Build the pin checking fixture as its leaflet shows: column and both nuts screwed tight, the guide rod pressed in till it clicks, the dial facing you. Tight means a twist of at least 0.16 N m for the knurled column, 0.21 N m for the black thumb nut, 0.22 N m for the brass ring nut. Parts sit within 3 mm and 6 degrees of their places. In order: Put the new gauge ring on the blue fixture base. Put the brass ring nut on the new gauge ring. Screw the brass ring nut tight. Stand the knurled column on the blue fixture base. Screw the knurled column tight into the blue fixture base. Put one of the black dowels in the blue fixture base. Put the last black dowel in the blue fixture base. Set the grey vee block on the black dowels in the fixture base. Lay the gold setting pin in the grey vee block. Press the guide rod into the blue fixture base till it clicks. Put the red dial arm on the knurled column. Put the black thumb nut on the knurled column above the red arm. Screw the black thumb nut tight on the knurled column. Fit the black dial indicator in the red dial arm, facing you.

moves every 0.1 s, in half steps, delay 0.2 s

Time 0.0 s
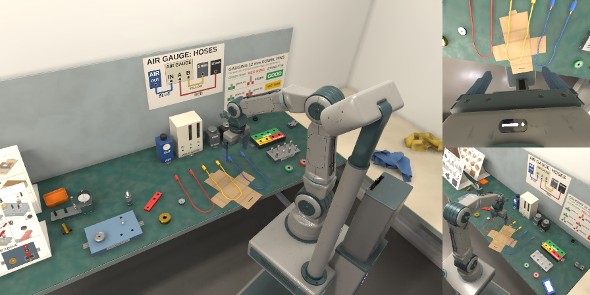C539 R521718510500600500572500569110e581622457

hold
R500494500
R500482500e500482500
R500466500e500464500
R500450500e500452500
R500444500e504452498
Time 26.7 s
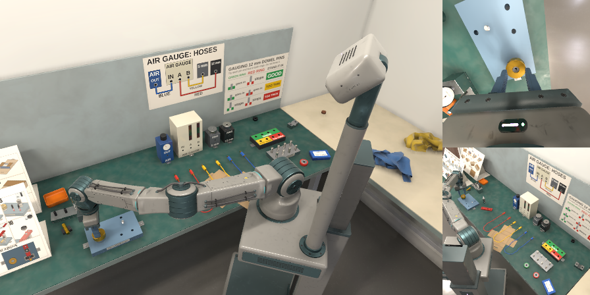C539 R389756437499600500550500413038e475687419

R499500498500382500500e501494502
R502498499500382500500
R502500499500382500500
R500500500500382500500e497496503
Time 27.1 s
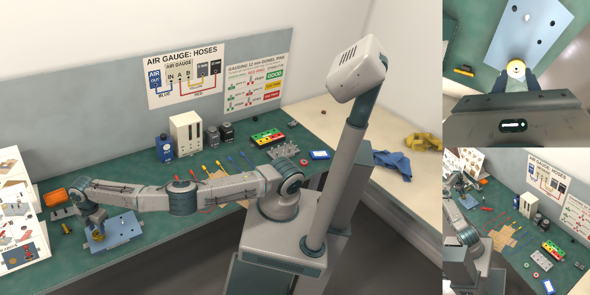C539 R389756436499600500598501479038e475685419

R501500502500382500500
R501500502502382499500
R500498500502382499500e498492505
R500500500500382500500
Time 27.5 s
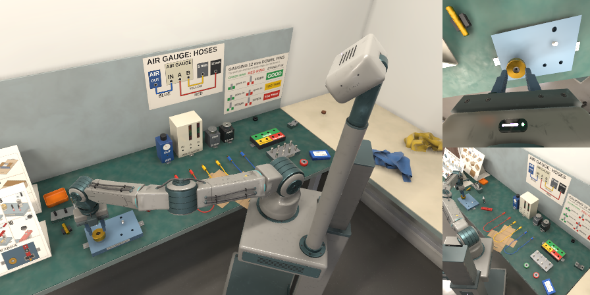C539 R389756436499600500582501558038e475683420

R500500500500382500500
R500498500500382500500e498492505
R501498502502382499500
R501502502502382499500
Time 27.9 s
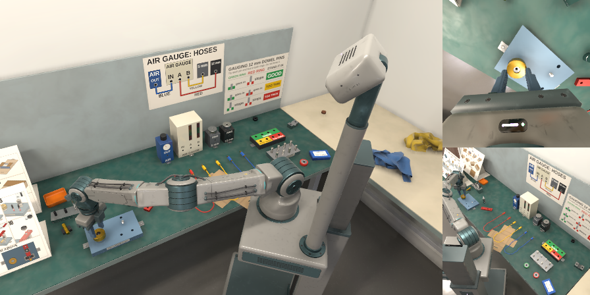C539 R389756436499600500523501597038e474682420

R500500500500382500500e500492504
R500498500500380500500
R500500500502380499500
R500498500502382499500
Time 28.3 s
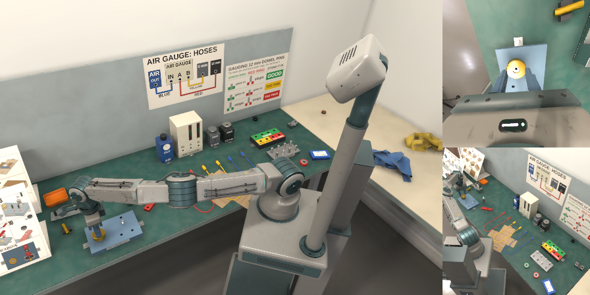C539 R389756437499600500435500576038e474680422

R500500500500382500500e499492507
R500498500500382500500
R502500499500382500500
R500498500500382500500
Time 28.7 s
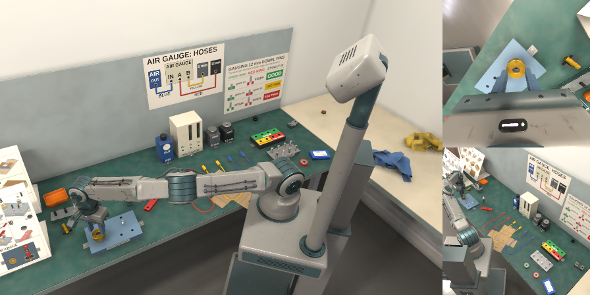C539 R389756436499600500400499503038e474678424

R501500502502382499500e500490509
R501500502502388499500
R500500500500414500500
R500500500500444500500
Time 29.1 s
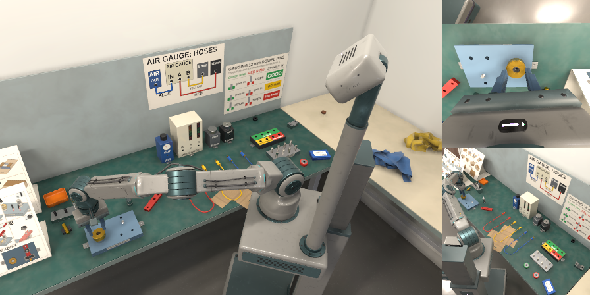C539 R389756436500600500430500429038e474675426

R500500500500460500500e500500500
R500500500500464500500
R500500500500464500500
R502502504499466498500e499478531
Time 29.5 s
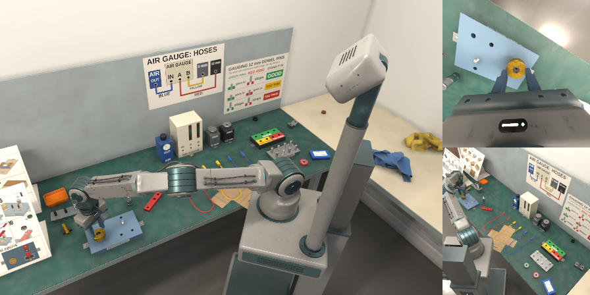C539 R389756436499600500455500411038e474674427

R503502503499464498500e494462562
R499498503500462500500e492460583
R499498498500460500500
R498498496500458500500
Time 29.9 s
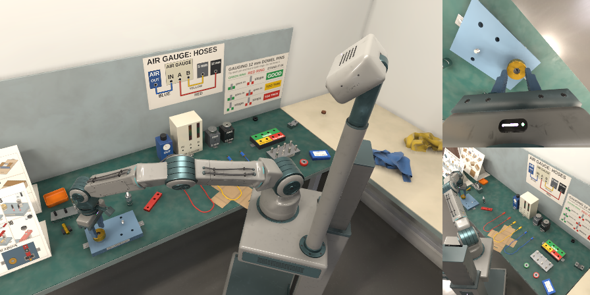C539 R389757437500600500483500401038e472669437

R501500497500458500500
R497496499498458501500
R497496499498470501500
hold
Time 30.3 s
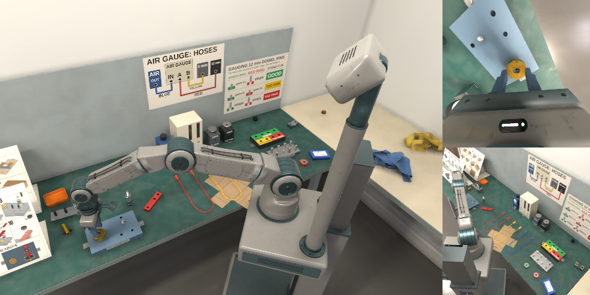C539 R389756437500600500512500401038e471668454

hold
hold
hold
hold
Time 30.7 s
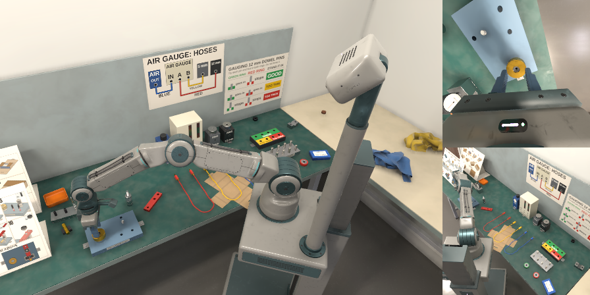C539 R389756437500600500518500402038e470670458

R502500499500500500522
hold
hold
hold
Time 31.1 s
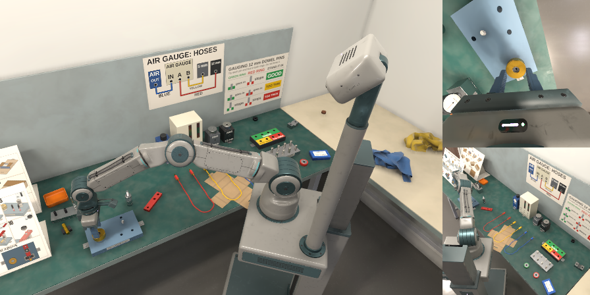C539 R389756436500600500518500402060e470670458

R500504500
R500516500
R500528500
R500532500
R500526500501500502500
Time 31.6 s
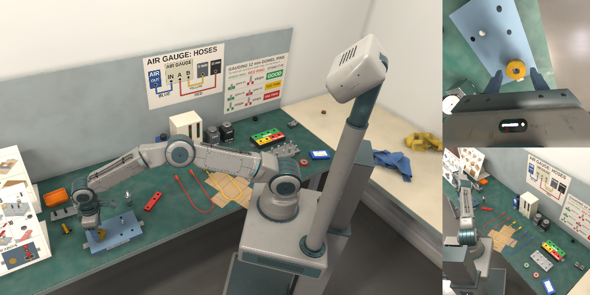C539 R389759436500600500518500402060e470671458

R500514500
hold
hold
R501500502500500500478
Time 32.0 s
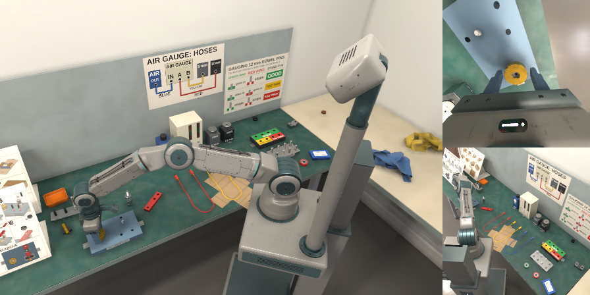C539 R389762436499600500518500402060e469673458

hold
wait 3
R500500500
R500502500500516500500
R500502500500558500500
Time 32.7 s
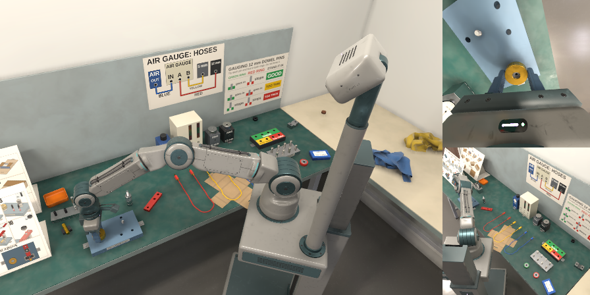C539 R389762437499600500518500402047e469673458

R500502500500594500500
R500502500498612501500
R500502500498614501500
R500502500498614501500
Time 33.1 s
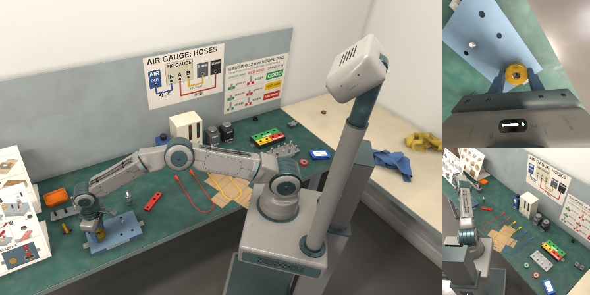C539 R389762437499600500483500401047e469672456

R500502500498612501500
R500502500498614501500
R500502500501614502500
R500502500501614502500
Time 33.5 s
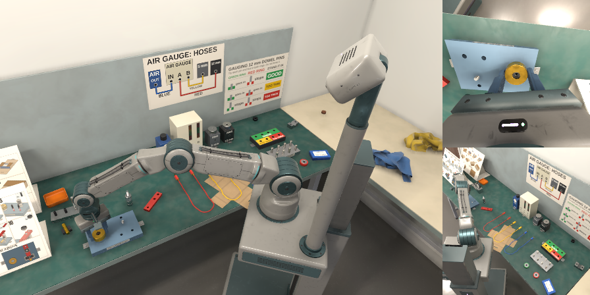C539 R389763437500600500412500452047e470671452

R500502500501614502500
R500500500499614503500
R500500500499612503500
R500500500501612502500
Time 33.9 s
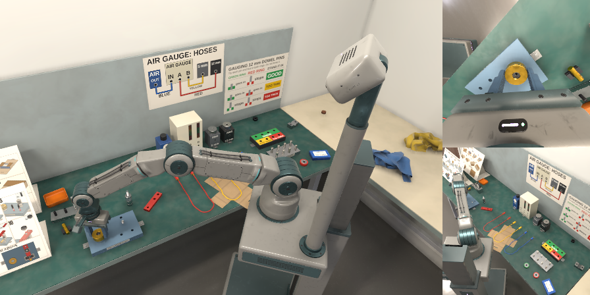C539 R389763437500600500405500530047e470671448

R500500500500614500500
R500500500500614500500
R500500500500614500500
R500500500500614500500
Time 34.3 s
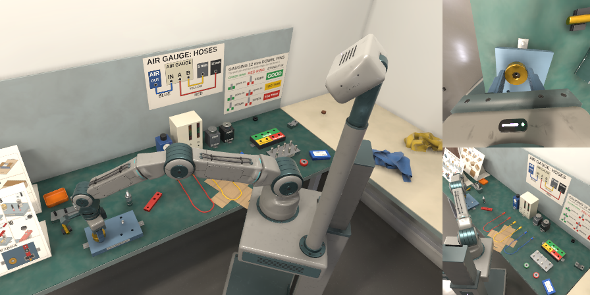C539 R389763437499600500455500589047e471671444

R500500500500614500500
R502500499501614502500
R502500499501614502500
R502500499500612500500
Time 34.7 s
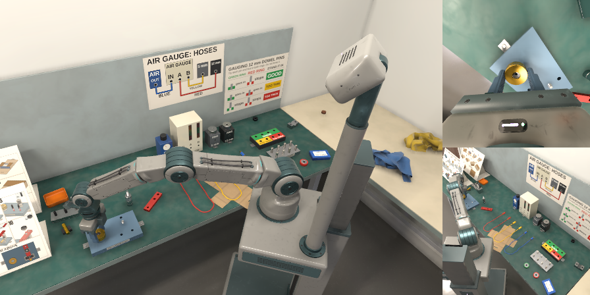C539 R389763437500600500532500595047e471671440

R502500499498612501500
R502500499498614501500
R500500500498614501500
R500500500498614501500
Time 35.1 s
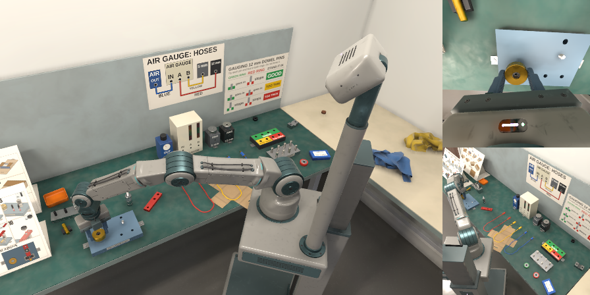C539 R389763437499600500590500543047e472673436

R500500500501614502500
R500500500501614502500
R500500500501614502500
R500498500501614502500
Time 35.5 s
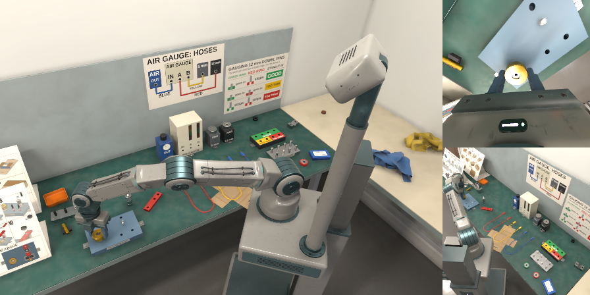C539 R389763437500600500594500465047e472674433

R500498500501612502500
R500498500501612502500
R500498500501598502500
R500498500501556502500
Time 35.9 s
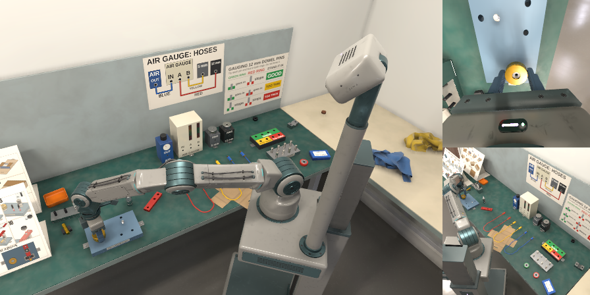C539 R389763437500600500549500413047e472675431

R500498500500520500500
hold
hold
R500498500500500500514
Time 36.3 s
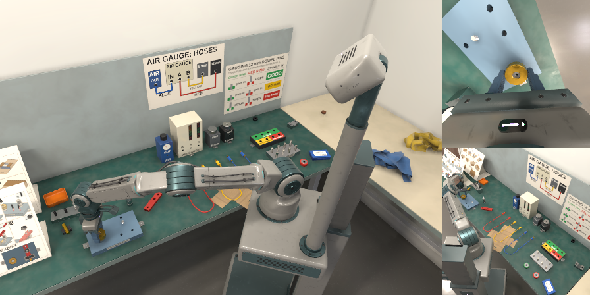C539 R389763437499600500506500400047e472676429

R500498500500500500511
hold
hold
R502502499500482500500
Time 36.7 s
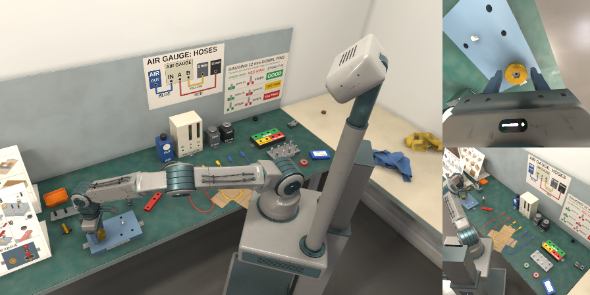C539 R389763436499600500506500400058e472676429

R502500499500442500500
R500500500500408500500e500496504
R499500503500392500500
R500500500502388499500
